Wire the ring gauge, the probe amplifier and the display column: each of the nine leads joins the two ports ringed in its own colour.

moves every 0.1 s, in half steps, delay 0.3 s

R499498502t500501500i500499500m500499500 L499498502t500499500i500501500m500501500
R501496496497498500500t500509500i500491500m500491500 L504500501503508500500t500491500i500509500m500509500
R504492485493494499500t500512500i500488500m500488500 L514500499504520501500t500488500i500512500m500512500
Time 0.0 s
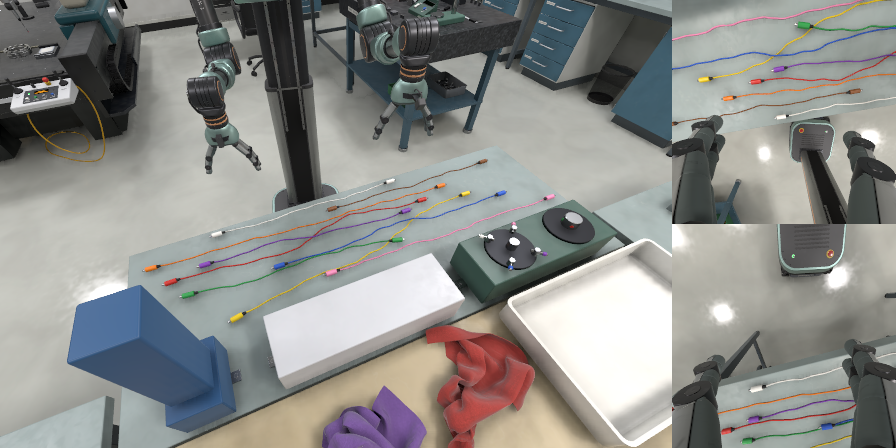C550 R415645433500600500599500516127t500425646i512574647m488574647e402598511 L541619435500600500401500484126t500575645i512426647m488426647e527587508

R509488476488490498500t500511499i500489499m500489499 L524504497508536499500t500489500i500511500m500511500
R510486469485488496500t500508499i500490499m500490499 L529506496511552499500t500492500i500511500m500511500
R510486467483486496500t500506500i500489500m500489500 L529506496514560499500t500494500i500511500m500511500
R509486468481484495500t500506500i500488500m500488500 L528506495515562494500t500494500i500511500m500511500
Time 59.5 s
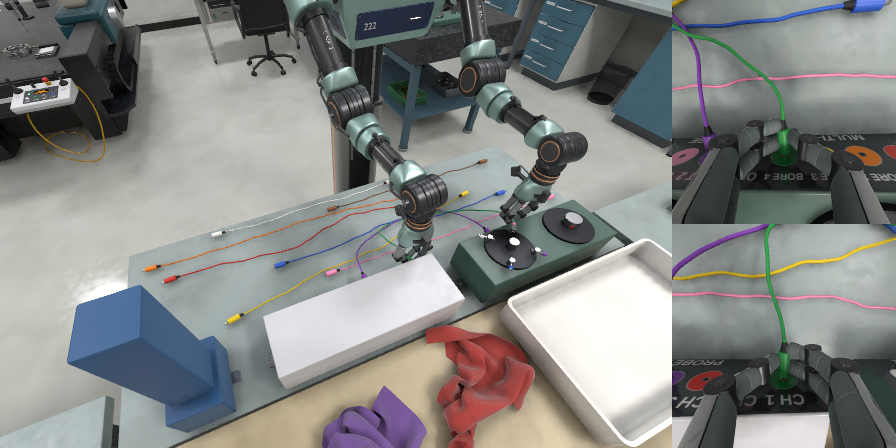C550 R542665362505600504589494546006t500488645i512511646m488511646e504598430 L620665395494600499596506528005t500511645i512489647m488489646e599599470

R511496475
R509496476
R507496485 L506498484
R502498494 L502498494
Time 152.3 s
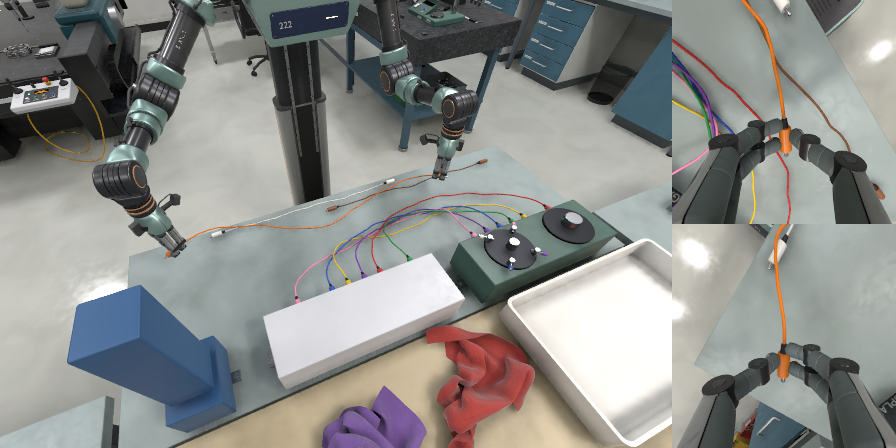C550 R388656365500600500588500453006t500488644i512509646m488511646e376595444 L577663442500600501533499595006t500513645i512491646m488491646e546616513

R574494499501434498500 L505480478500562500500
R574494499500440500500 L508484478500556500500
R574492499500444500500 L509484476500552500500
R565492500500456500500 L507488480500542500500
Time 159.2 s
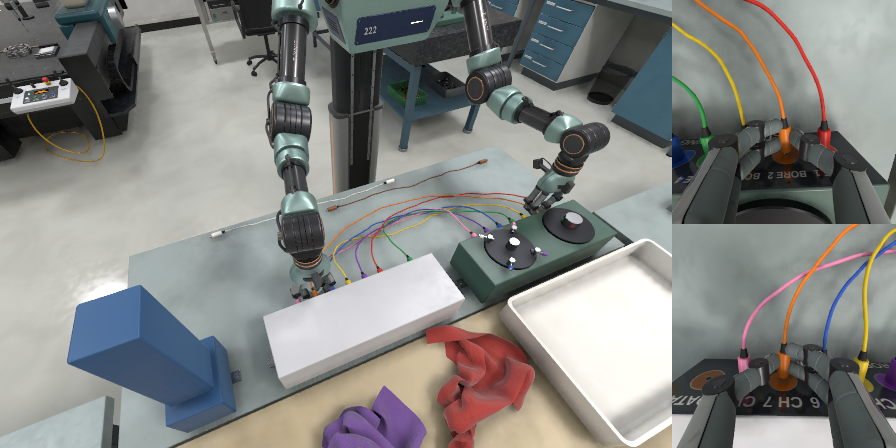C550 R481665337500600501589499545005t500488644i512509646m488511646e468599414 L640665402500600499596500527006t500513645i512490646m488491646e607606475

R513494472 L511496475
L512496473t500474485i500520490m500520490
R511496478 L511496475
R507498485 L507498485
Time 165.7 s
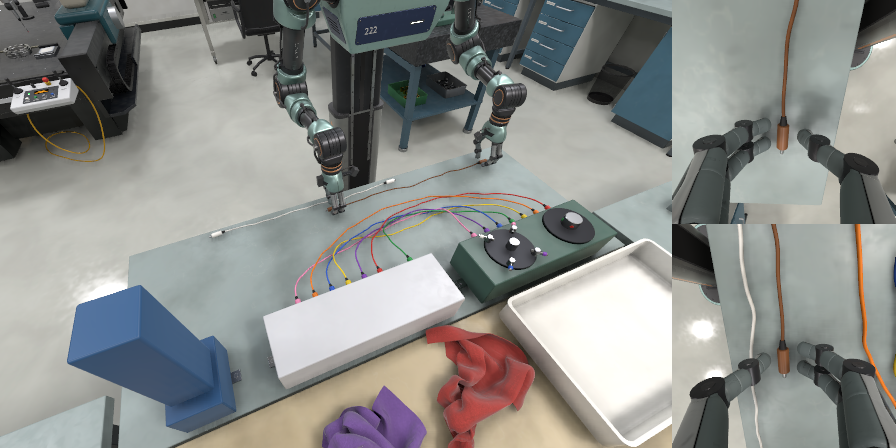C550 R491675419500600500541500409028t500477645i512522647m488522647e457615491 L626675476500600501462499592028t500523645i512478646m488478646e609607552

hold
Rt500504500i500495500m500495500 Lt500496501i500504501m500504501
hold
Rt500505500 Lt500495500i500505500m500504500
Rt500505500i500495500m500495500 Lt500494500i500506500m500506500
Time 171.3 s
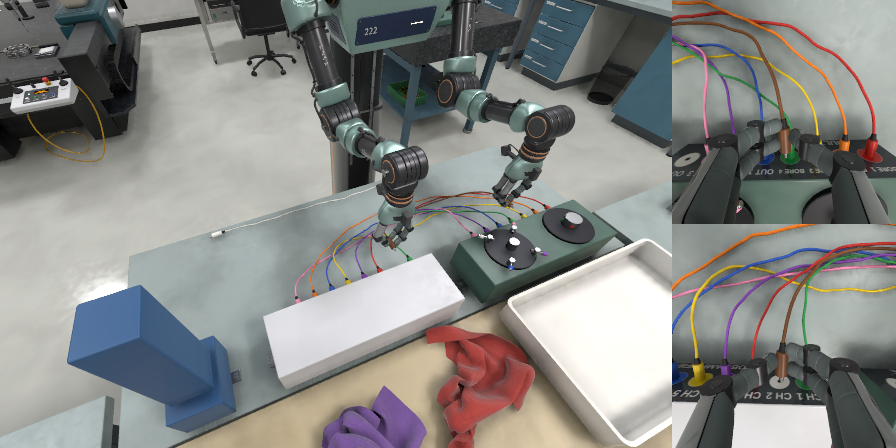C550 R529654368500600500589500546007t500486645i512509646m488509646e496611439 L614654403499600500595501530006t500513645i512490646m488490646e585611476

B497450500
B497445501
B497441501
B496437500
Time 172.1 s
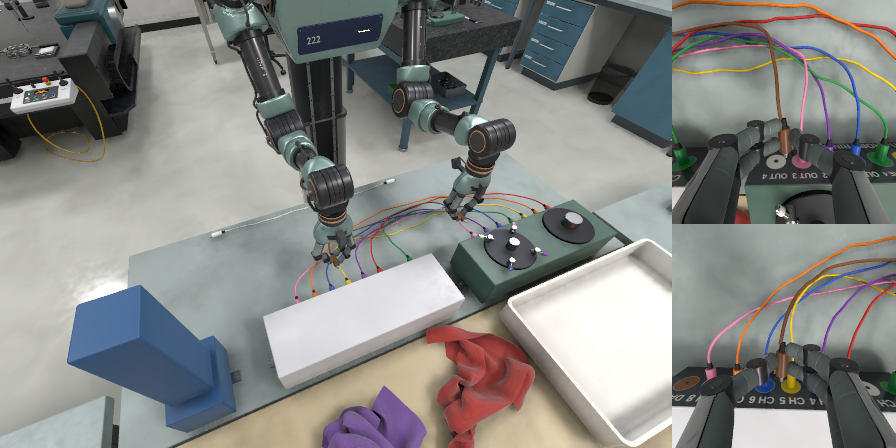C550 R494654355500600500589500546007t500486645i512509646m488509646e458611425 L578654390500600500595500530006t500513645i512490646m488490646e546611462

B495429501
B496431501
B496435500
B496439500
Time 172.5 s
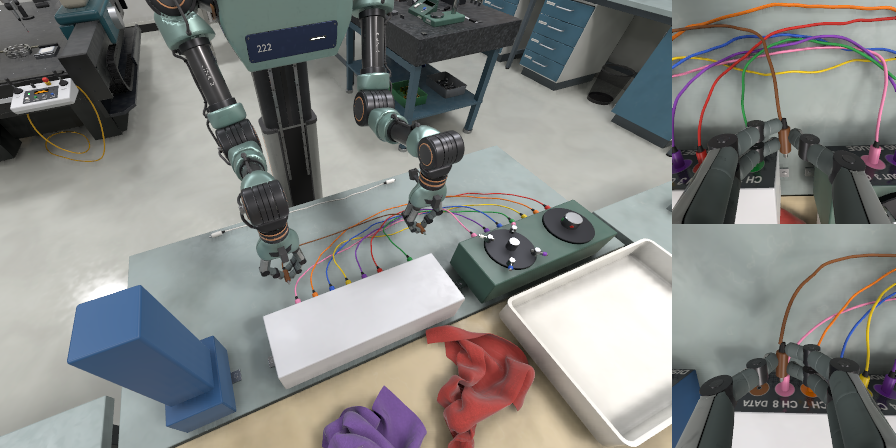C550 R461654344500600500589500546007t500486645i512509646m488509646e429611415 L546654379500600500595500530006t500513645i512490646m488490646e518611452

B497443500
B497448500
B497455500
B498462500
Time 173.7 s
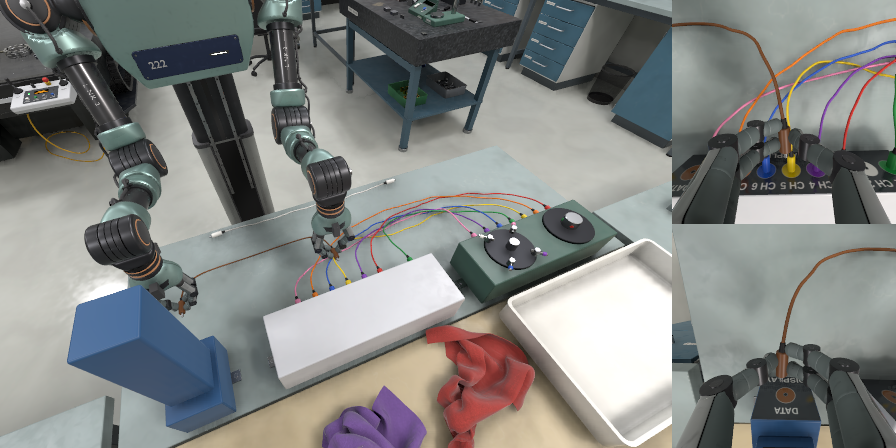C550 R408654325500600500589500546007t500486645i512509646m488509646e377611397 L493654360500600500595500531006t500513645i512490646m488490646e465611434

hold
hold
hold
hold
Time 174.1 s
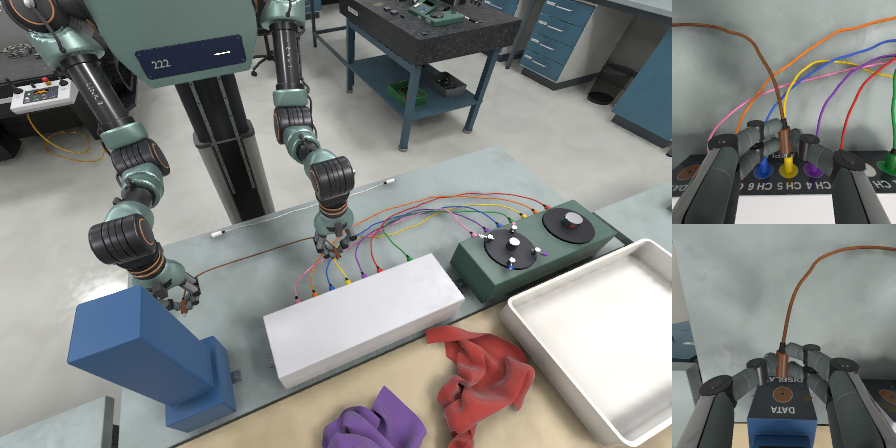C550 R409654325500600500589500546007t500486645i512509646m488509646e377611397 L494654361500600500595500531006t500513645i512490646m488490646e465611434

R508500491
R515506476t500518492i500484492
R520516464
R519524461
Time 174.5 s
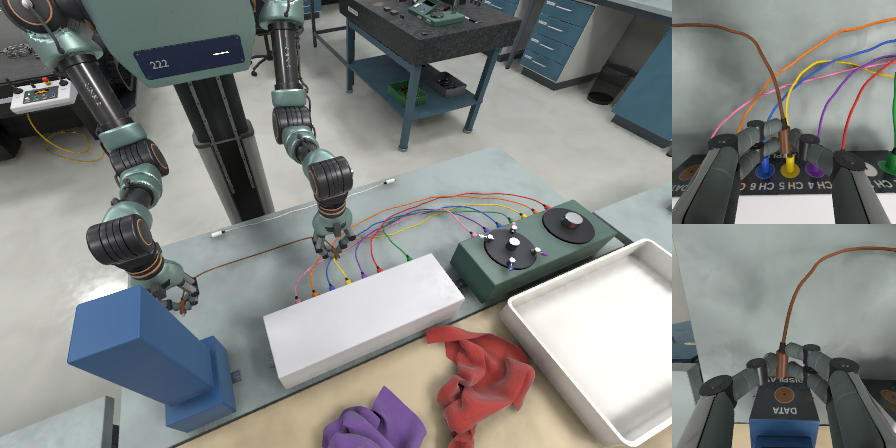C550 R409654325500600500589500546007t500486645i512509646m488509646e377611397 L493654361500600500595500531006t500513645i512490646m488490646e465611434

R516532469t500520491i500483492m500485493
R511536478t500522489i500482490m500483491
R505530488t500525487i500480489m500481490
R502520494t500526486i500479488m500480489
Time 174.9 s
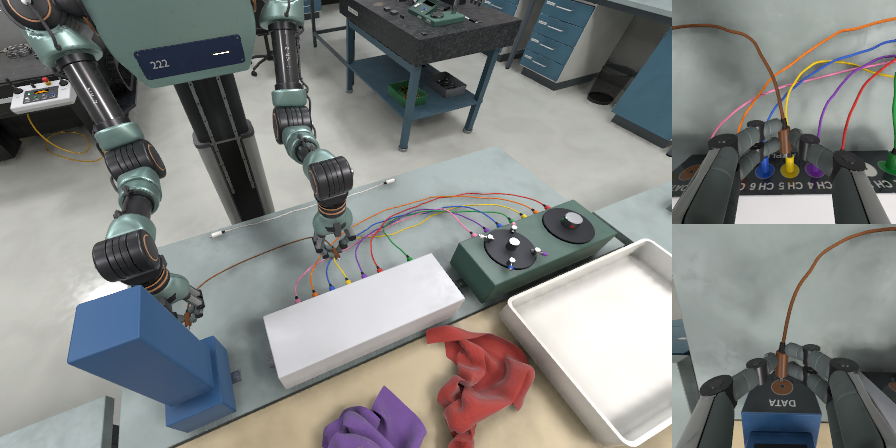C550 R413658318500600500589500546007t500485645i512509646m488509646e379608390 L493654361500600500595500531006t500513645i512490646m488490646e465611434

R501510498t500521490i500483492m500484493
Rt500518492i500485493m500486494
hold
hold
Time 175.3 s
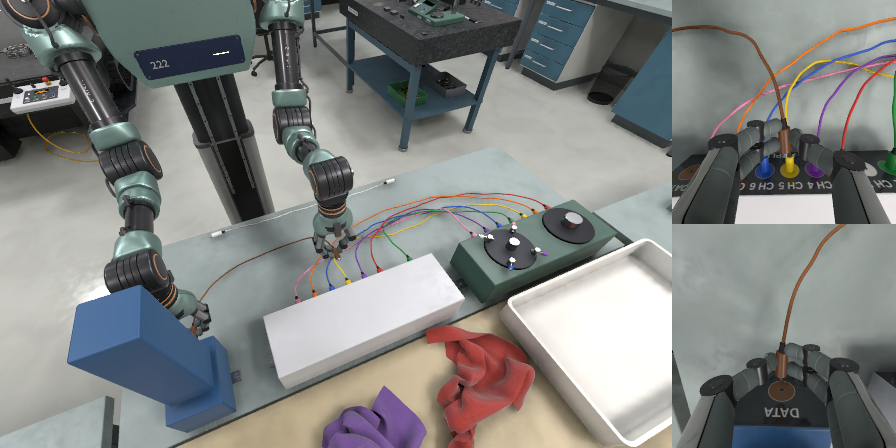C550 R415665314500600500589500546006t500486645i512509645m488509645e380605386 L493654361500600500595500531006t500513645i512490646m488490646e465611434

hold
hold
R497496503500498500500
hold
hold
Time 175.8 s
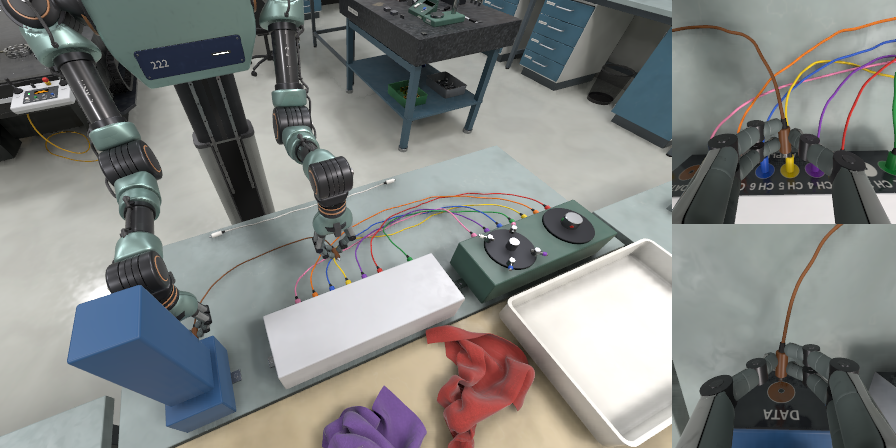C550 R415665314500600500589500546007t500485645i512509645m488509646e380605386 L493654361500600500595500531006t500513645i512490646m488490646e465611434

hold
R504498495
R506498490
R506498490
R505498491
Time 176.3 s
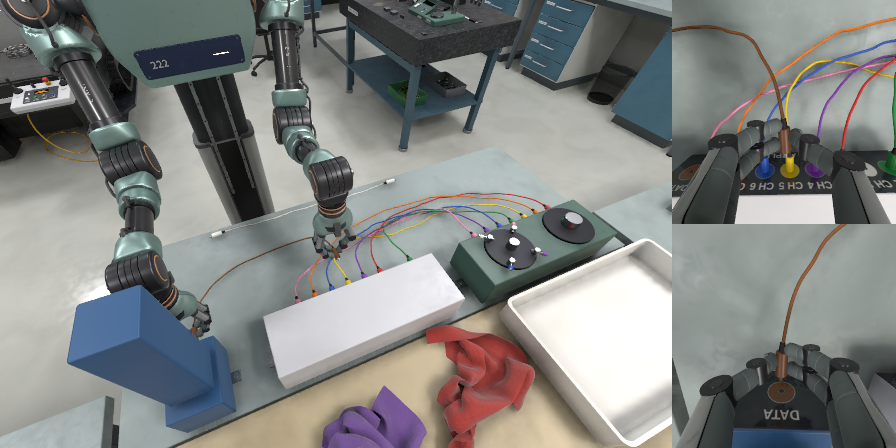C550 R415665314500600500588500547007t500485645i512509645m488509646e379605386 L493654361500600500595500531006t500513645i512490646m488490646e465611434

R505496491
R504498493
R502498491
R503496490
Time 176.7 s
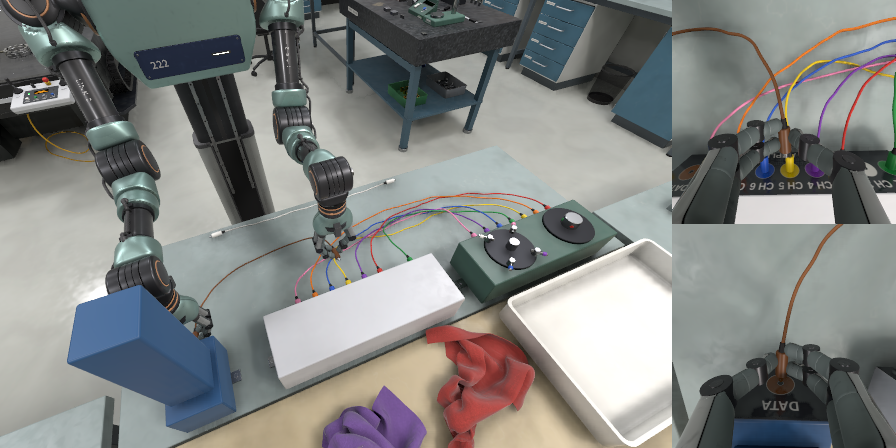C550 R416665311500600500588500547007t500485645i512509645m488509646e381603383 L493654361500600500595500531006t500513645i512490646m488490646e465611434

R504494485t500522489i500484492m500484492
R506494484t500524488i500481491m500482491
R507494480t500527485i500479489m500480489
R509494476t500526486
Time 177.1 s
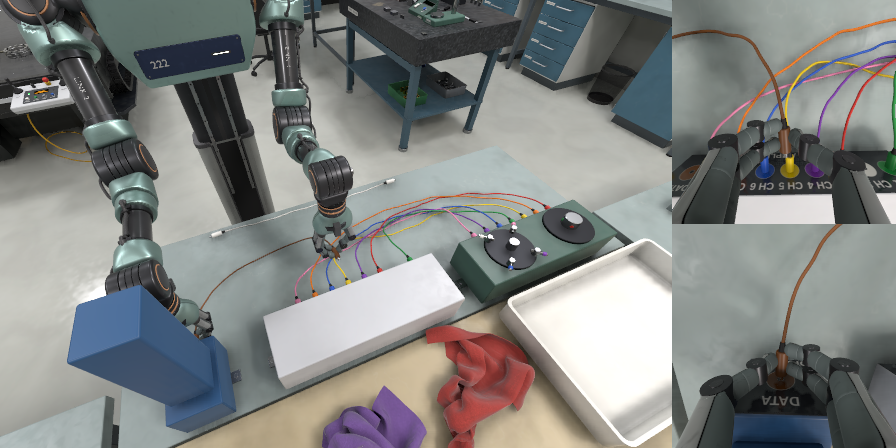C550 R417665310500600501588500547007t500485645i512509645m488509646e381601381 L493654361500600500595500531006t500513645i512490646m488490646e465611434

R509492474
R510492472t500527485i500480490m500480490
R509492476
R508492478
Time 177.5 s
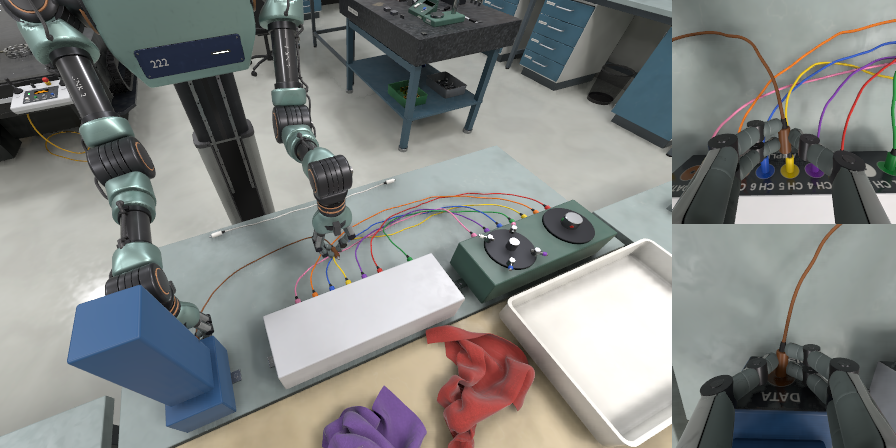C550 R417665309499600502588500547006t500486645i512509645m488508645e382598378 L493653361500600500595500531006t500513645i512490646m488490646e465611434

R506494487
R501496496
R500496503
R498496506
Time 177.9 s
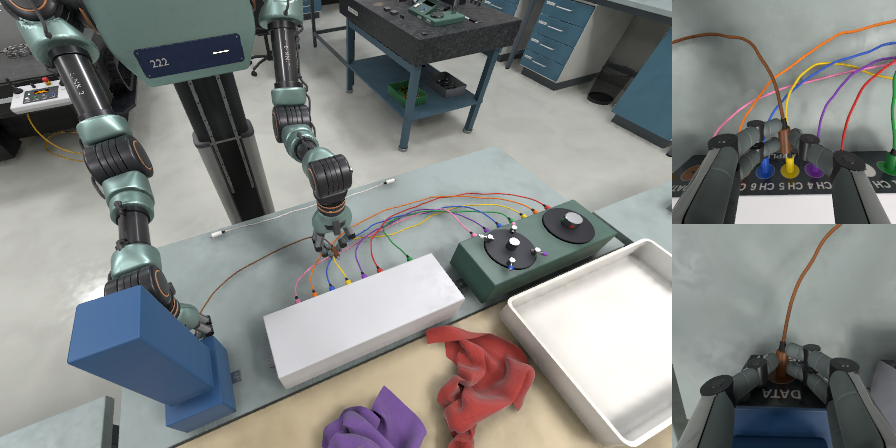C550 R417665308499600502588500547006t500486645i512509646m488509646e383597376 L493653361500600500595500531006t500513645i512490646m488490646e465610433

R499496507
hold
Rt500525487i500482492m500482491
Rt500519491i500487494m500486494
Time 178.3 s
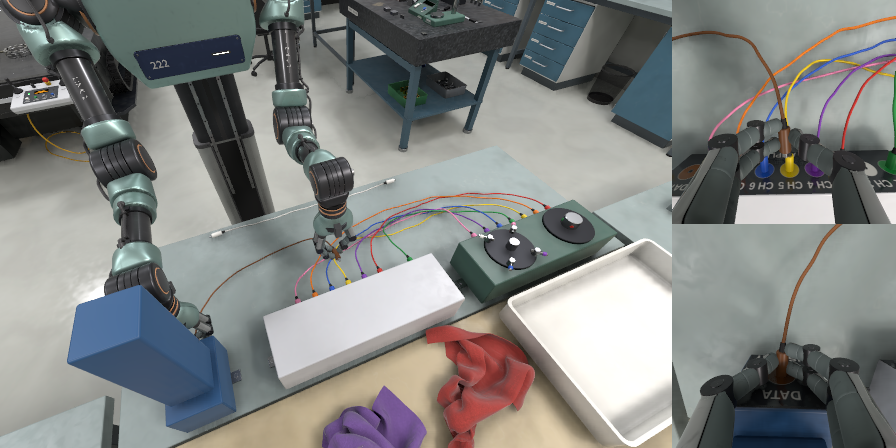C550 R417665309500600500588500547006t500486645i512509645m488509646e382600380 L494654360500600500595500531006t500513645i512490646m488490646e465611433

Rt500516493i500489495m500489495
Rt500506498i500496499m500496499
Rt500499500i500501500m500501500
Rt500498500i500502500m500502500
Rt500498499i500503499m500503499
Rt500497500i500504500m500504500
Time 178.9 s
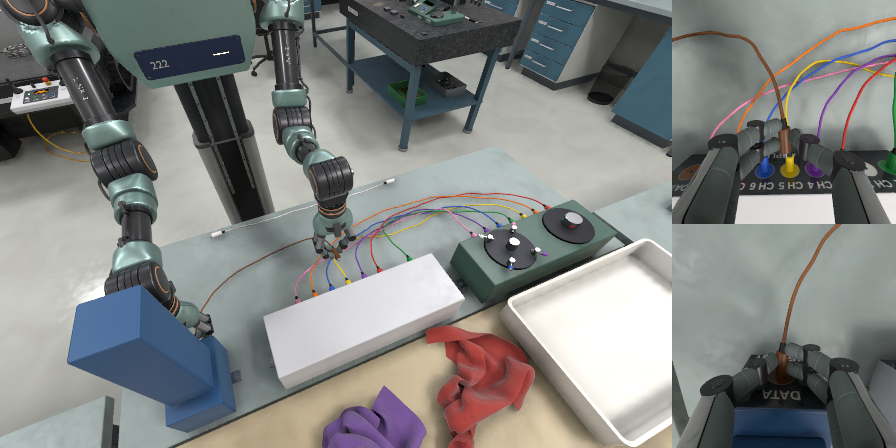C550 R417665309500600500588500547007t500485645i512509646m488509646e381601380 L493654360500600500595500531006t500513645i512490646m488490646e465611434

Rt500492500i500510501m500510501
Rt500493500i500509501m500509501
Rt500497500m500507500
Ri500503500
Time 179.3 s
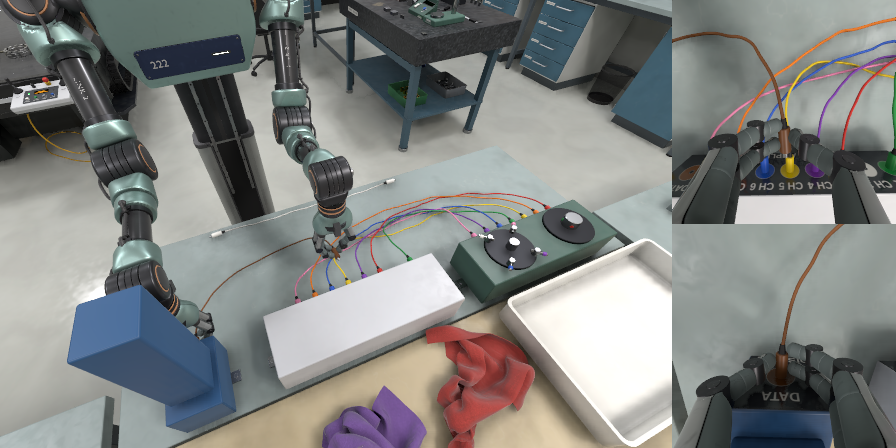C550 R417665309500600500588500547014t500482645i512512645m488512646e381601381 L493654361500600500595500531006t500513645i512490646m488490646e465611434

R497494503i500502500
R495476512500502500500 L503498500
R488456524500506500500 L508496496
R473448548500520500500 L514496493
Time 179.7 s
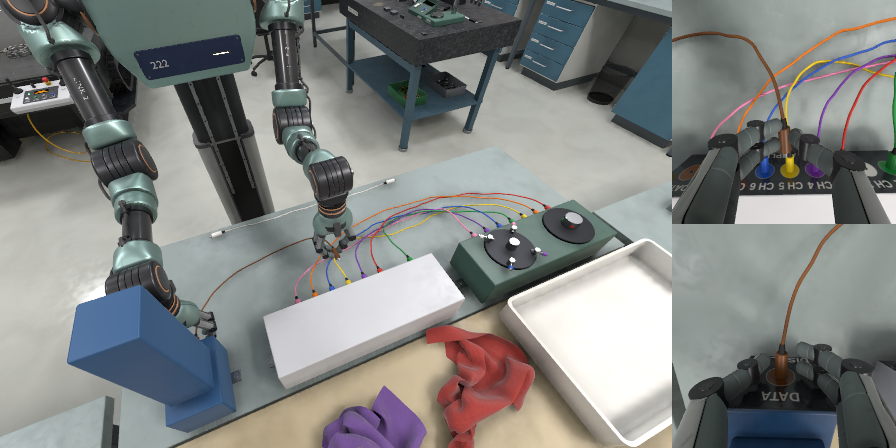C550 R417665309500600500588500547028t500476645i512521646m488521646e381601381 L493654361500600500595500531006t500513645i512490646m488490646e465611434

R457450566500534500500 L516496493500502500500
R433466564500542500500 L518496491500504500500
R407484545500546500500 L519496490498504499500
R407496526502540501500 L515498489
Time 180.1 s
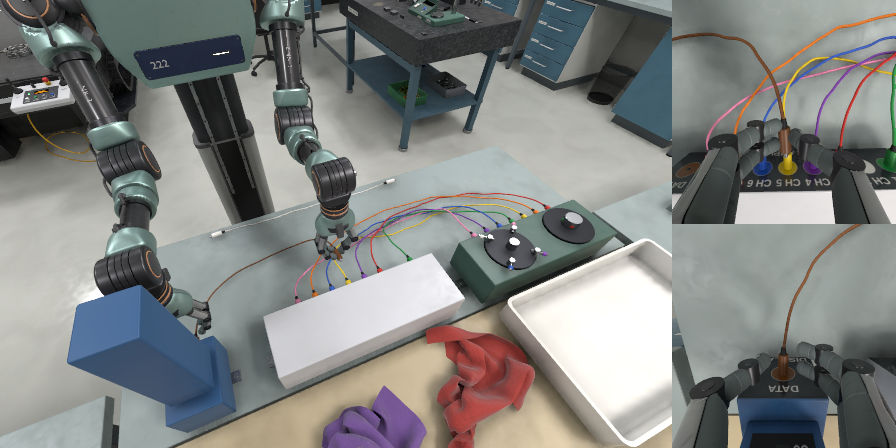C550 R414658314500600500591500541028t500477645i512522646m488522646e380605386 L495654359500600500595500531006t500513645i512490646m488490646e467610433

R427500515502526501500 L511496491
R457500508502514501500
hold
hold
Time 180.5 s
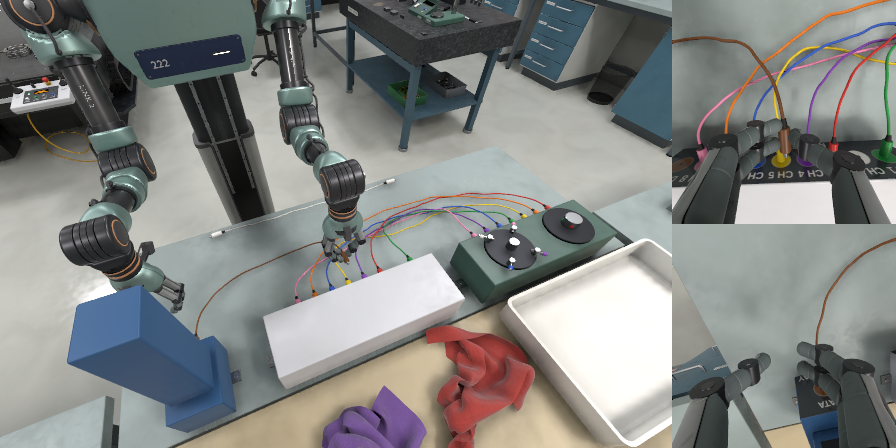C550 R397653324500600499599500511028t500477645i512522646m488522646e367613396 L499653357500600500596500528006t500513645i512490646m488490646e471609431

R500498503500500500500
R499498502
L499498502
hold
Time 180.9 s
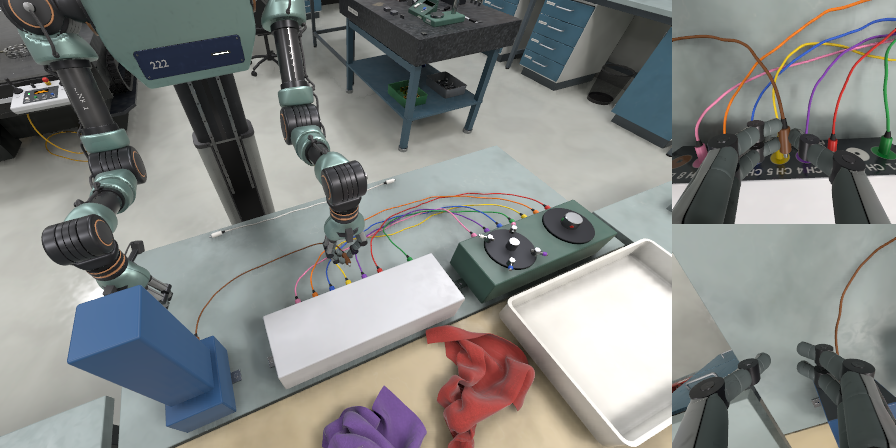C550 R392653325500600500600500504028t500477645i512522646m488522646e362614396 L500653356500600500596500528006t500513645i512490646m488490646e471608430

hold
L499496502
hold
hold
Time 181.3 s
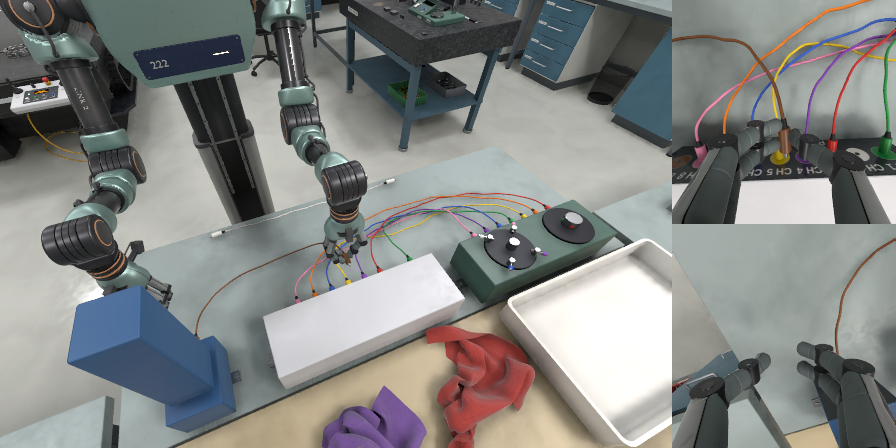C550 R392653325500600500600500504028t500477645i512522646m488522646e362614396 L500653356500600500596500528006t500513645i512490646m488490646e471608430

hold
B500495500
B499483500
B497469500
B496455500
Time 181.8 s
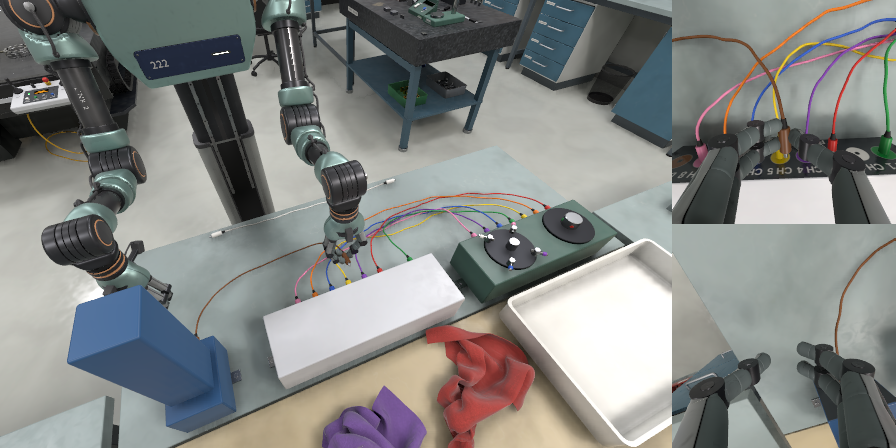C550 R392653325500600500600500504028t500477645i512522646m488522646e362614396 L500653356500600500596500528006t500513645i512490646m488490646e471608430

B496446500
B496441500
B495442500
B495446500
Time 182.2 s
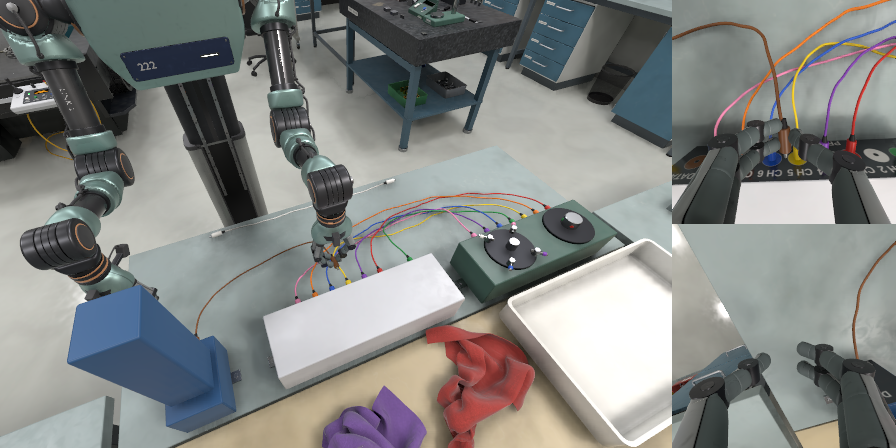C550 R382653321499600500600501504028t500477645i512522646m488522646e350614392 L490653353500600499596501528006t500513645i512490646m488490646e460608426

B496453500
B498465500
B499480500
hold
